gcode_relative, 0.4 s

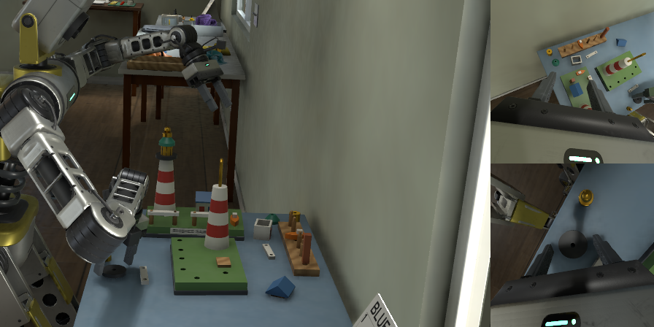R 218 -93 26, -19 18 -97, 71 71 -1, 76. L 459 294 321, 50 -36 -79, -58 -82 0, 60. Base. Camera 347 -1670 728, 9 96 -28, 100 -8 6

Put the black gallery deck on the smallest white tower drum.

T1 G91 G1 X-0.1 Y0.1 Z-8.5
